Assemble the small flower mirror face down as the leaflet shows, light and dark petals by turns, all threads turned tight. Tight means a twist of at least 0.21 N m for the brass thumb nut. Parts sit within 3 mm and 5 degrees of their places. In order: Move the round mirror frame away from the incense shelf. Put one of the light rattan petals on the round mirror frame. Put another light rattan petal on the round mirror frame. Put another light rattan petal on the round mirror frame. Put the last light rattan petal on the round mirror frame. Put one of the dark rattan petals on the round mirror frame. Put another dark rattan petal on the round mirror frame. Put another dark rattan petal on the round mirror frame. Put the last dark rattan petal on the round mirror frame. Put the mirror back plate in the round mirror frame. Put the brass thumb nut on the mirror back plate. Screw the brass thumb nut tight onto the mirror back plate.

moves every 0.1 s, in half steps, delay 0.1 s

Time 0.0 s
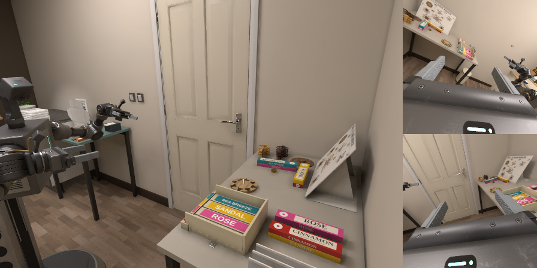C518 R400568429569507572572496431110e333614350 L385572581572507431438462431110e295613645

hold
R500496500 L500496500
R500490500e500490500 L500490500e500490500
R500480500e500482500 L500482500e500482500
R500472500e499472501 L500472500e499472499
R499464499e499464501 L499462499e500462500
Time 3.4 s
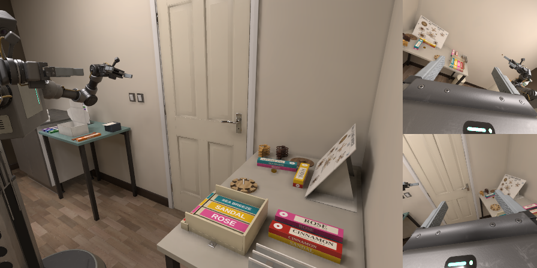C518 R400502429569507572572496431110e333548350 L385506581572507431438462431110e295547645

R500496500
L500498500
hold
hold
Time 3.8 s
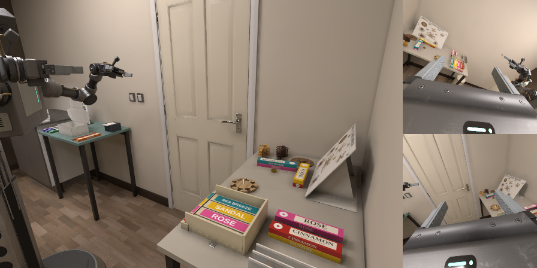C518 R400501429569507572572496431110e333547350 L385505581572507431438462431110e295546645

hold
B502500499
B506500496
B513500492
B520500487
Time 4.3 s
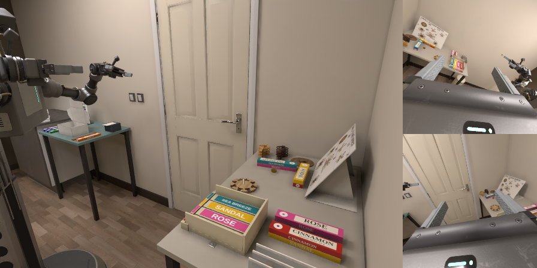C518 R400501429569507572572496431110e334547350 L385505581572507431438462431110e297546645

B527500483
B534499479
L506502500 B541499474
B546499471
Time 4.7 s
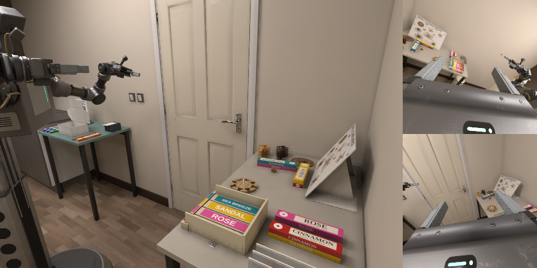C518 R407501427572507569569496428110e337547350 L399505579569507428435462434110e314546647

R504502498 B551499469
B556498465
R501500499 B561498462
B565498461
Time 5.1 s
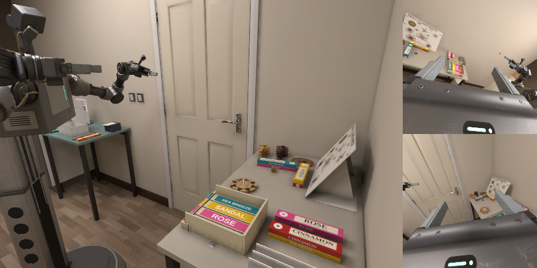C518 R421501420578507562562496422110e344547351 L427505573562507422429462441110e348546649

B569497459
B572497455
B573497456
B575497455
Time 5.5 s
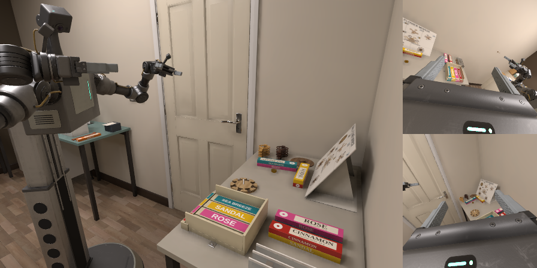C518 R438501411585507551552496415110e353547351 L464505561552507415422462450110e394546646

B576496452
B576496453
L501500496 B575497456
B574497458
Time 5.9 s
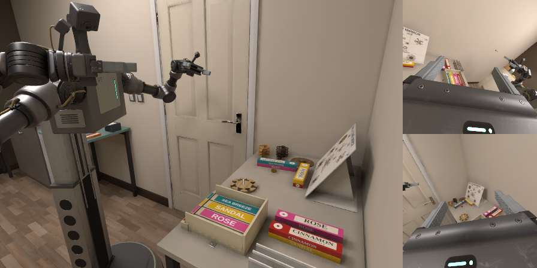C518 R456501397592507539540496408110e363547350 L502505543539507408416462461110e445546636

B571497457
B568497457
B566497460
B562497463
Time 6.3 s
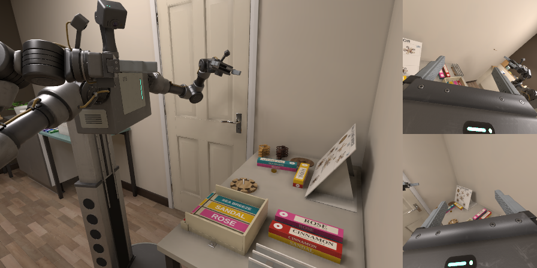C518 R472501382596507527528496404110e374547347 L536505521527507404412462472110e491546621

B557498466
B553498469
B548498472
B542498474
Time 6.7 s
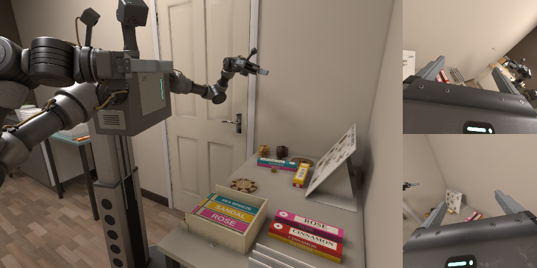C518 R483502368598507517518497402110e382547344 L561506500517507402409462481110e526546604

L496498502 B536499479
B529499484
R497498503 L496498504 B522499488
B515499491
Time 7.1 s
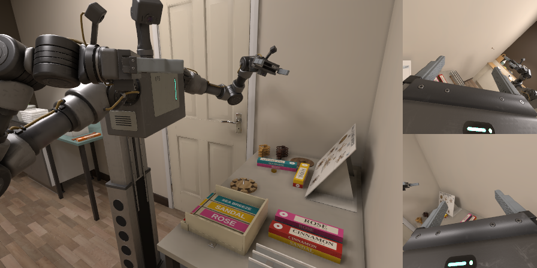C518 R489502359599507511511497401110e387547342 L576505485511507401408462487110e548546591

B509499495
hold
hold
hold
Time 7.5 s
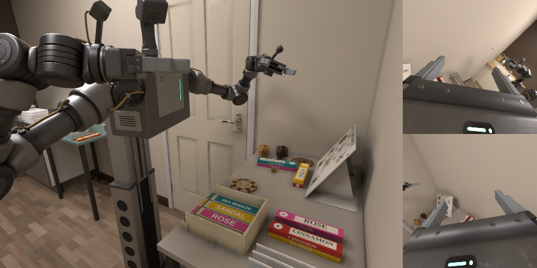C518 R492501357599507509510496401110e389547341 L580505482509507401408462489110e554546588

hold
hold
hold
hold
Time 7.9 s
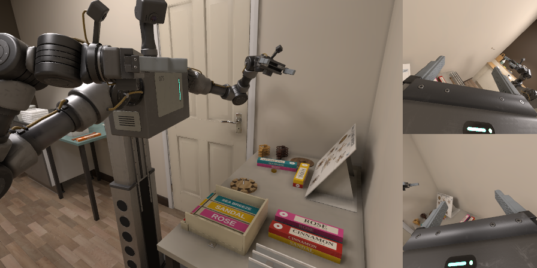C518 R491501357599507509509496400110e388547341 L579505481509507401408462489110e554546588

hold
hold
R503514505500498500492 B500500500
R509530511499494501500e468500517
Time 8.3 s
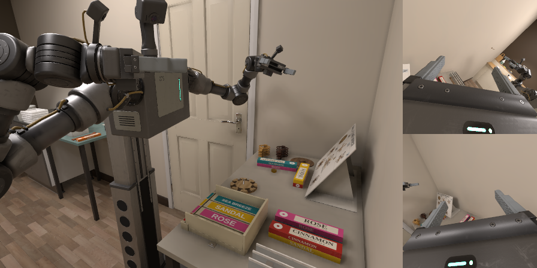C518 R491501357599507509509496400110e388547341 L579505481509507401408462489110e554546588

R514538515500494503500e435478528
R515548519499490504484e421460531
R522574530499484504500e446482527
R531602538499476507478e477506517
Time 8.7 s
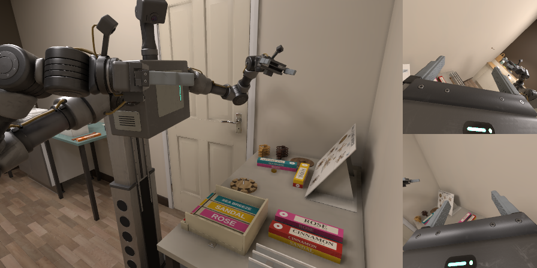C518 R493508359599509513514496401088e378543345 L580505481509507401408462489110e554546588

R535616542498472509500e499516507
R538618542498468509472e511508497
R535620545499466510500e520496486
R534620546498466511484e532482473
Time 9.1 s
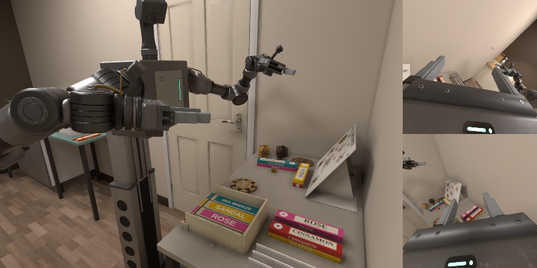C518 R500530368594514531532496405052e376545347 L580505481509507401408462489110e554546588

R532620548496466510500e545468462
R531606544498470509500
R523576528499478507500
R514550518499486504500e537458471
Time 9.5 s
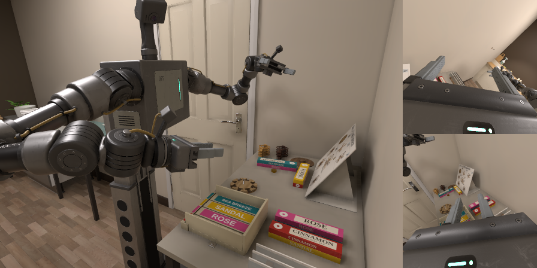C518 R506553377584521551552497415036e384540341 L579505481509507401408462489110e554546588

R509536514499490504500e534456474
R508536515500492503500e534452474
R509534514500492503500e538464478
R509536511500492503500e530492487
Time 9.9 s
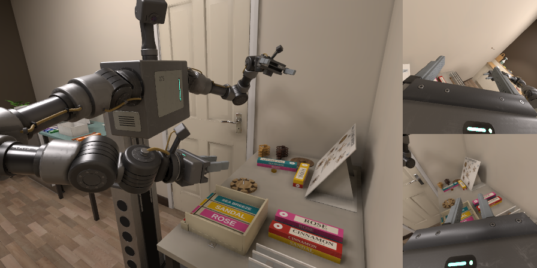C518 R509562380578523558560499420036e392531335 L579505481509507401408462489110e554546588

R514544515497490503500e523554502
R517560532499488504500
R524570548499486504500
R529568566498488506500
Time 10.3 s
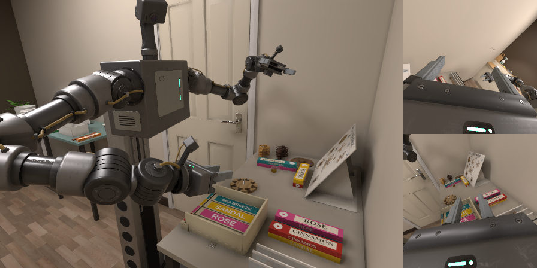C518 R511571384574525563565499424036e397539335 L580505481509507401408462489110e554546588

R533562580493494507500
R535556599489496509500
R535552608488496511500
R535550614487496512500
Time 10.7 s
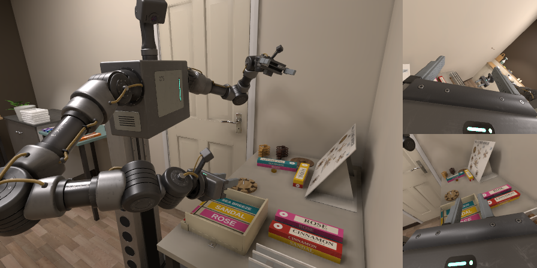C518 R518584399569530566569500428036e408560340 L580505481509507401408462489110e554546588

R533550613487496512500
R535550611487494512500e602566542
R536550613485494514500e608558548
R536550613485494514500
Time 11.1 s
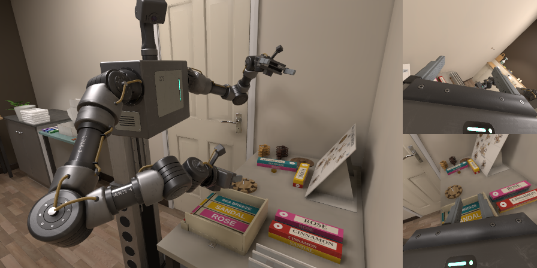C518 R525594422564541565572499430036e426576348 L579505481509507401408462489110e554546588

R535550614485494514500
R532552611485494514500
R533550613485494514500
R535550611485494514500
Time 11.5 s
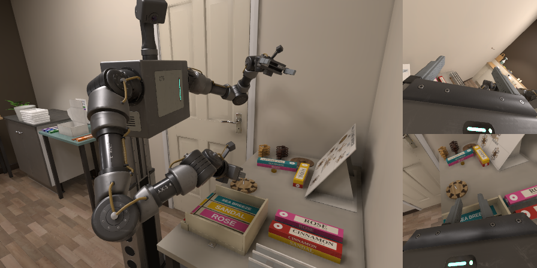C518 R532604445557553563575498434036e448586361 L580505481509507401408462489110e554546588

R535550611485494514500
R533550613488496513500
R533548613489496512500
R533546607489496509500
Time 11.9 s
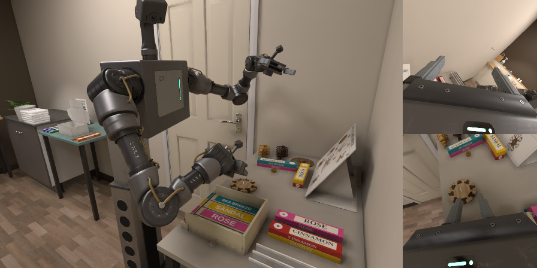C518 R539615467549564559578499437036e467592380 L580505481509507401408462489110e554546588

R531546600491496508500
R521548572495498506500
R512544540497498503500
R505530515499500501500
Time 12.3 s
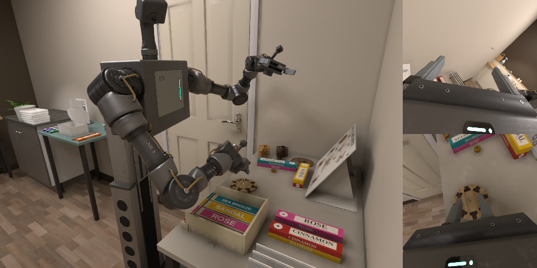C518 R545624487543570557579500439036e478593398 L580505482509507401408462489110e554546588

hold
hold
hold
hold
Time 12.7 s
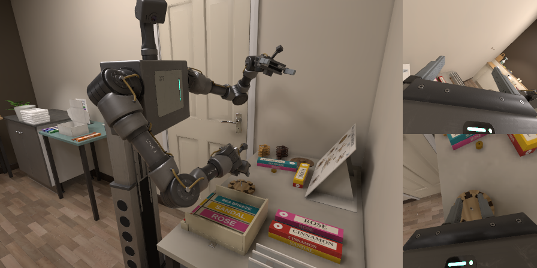C518 R545628489543571556579500439036e478594400 L579505481509507401408462489110e554546588

hold
R486496485500522500500e466522502
R470492471499544501500
R460492464499560501500
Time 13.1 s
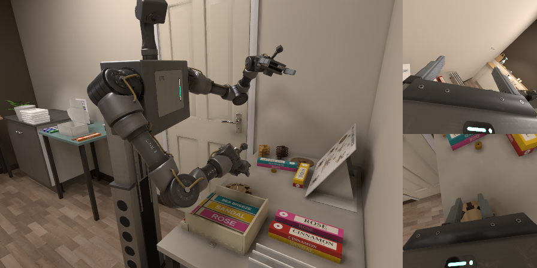C518 R545627488545571554577500436036e476595400 L580505481509507401408462489110e554546588

R463490464497562500500e461514481
R464502468497556503500e505486461
R471516472500540503500e537468455
R482524481500522503500e536470468
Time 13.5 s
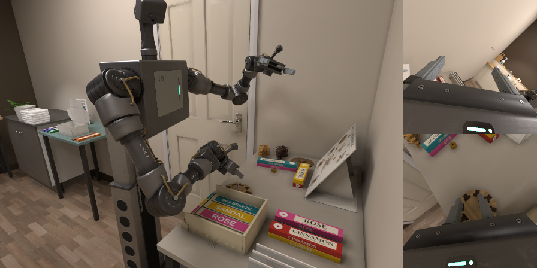C518 R537626482562572531546500411036e468598397 L579505481509507401408462489110e554546588

R494516489500510500500e519484485
hold
hold
hold
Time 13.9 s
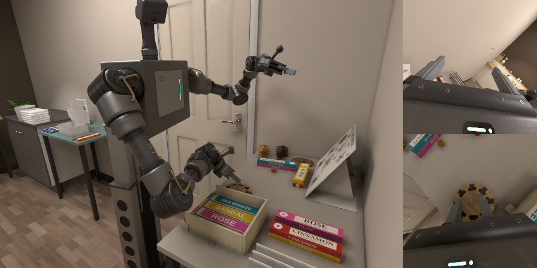C518 R535629479564572525536500407036e472595393 L580505481509507401408462489110e554546588

hold
hold
hold
hold
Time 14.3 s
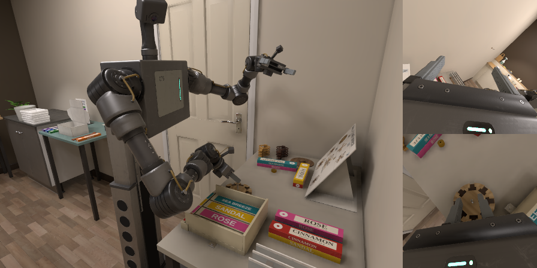C518 R535629479564572525536500407036e472595393 L580505481509507401408462489110e554546588

R500498500
hold
hold
hold
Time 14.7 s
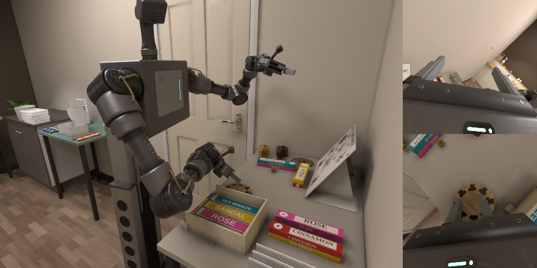C518 R535629479564572525536500407036e472595393 L579505481509507401408462489110e554546588

R504518501
R507534501
R510544501
R511544502
R509536502
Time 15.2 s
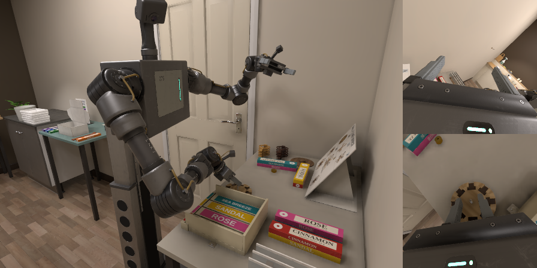C518 R537635479564572525536500407036e473594393 L579505481509507401408462489110e554546588

R506524502
R501512501
hold
hold
